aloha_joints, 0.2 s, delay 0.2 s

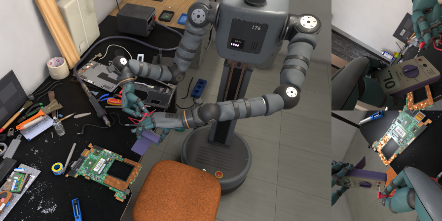R joints 14 11 52 101 55 -112 52, 404 -296 146, 27 94 -20, 63 -33 -70, 0, tips 13 39 124, 17 51 125, 6 45 63, -10 43 56, -22 41 51. L joints 68 0 -81 64 83 -20 -39, 518 -233 174, 41 -43 -81, -3 88 -48, 58, tips 19 -12 127, 25 -90 128, 2 -79 130, -13 -77 121, -34 -111 98. Torso joints 711. Camera 1020 -11 907, -64 -21 -74, -32 95 1
[1.192, -0.002, -1.410, 1.114, 1.441, -0.348, -0.677, 0.60, 0.019, -0.012, 0.127, 0.025, -0.090, 0.128, 0.002, -0.079, 0.130, -0.013, -0.077, 0.121, -0.034, -0.111, 0.098, 0.241, 0.187, 0.907, 1.763, 0.962, -1.947, 0.909, 0.00, 0.013, 0.039, 0.124, 0.017, 0.051, 0.125, 0.006, 0.045, 0.063, -0.010, 0.043, 0.056, -0.022, 0.041, 0.051, 0.711]

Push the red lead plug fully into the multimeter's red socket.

[1.193, -0.002, -1.410, 1.115, 1.440, -0.348, -0.675, 0.44, 0.018, -0.046, 0.123, 0.025, -0.078, 0.128, 0.003, -0.070, 0.128, -0.012, -0.067, 0.119, -0.034, -0.112, 0.097, 0.215, 0.193, 0.863, 1.754, 0.981, -1.892, 0.923, 0.00, 0.016, 0.047, 0.122, 0.018, 0.044, 0.123, 0.006, 0.045, 0.063, -0.011, 0.043, 0.056, -0.021, 0.041, 0.051, 0.711]
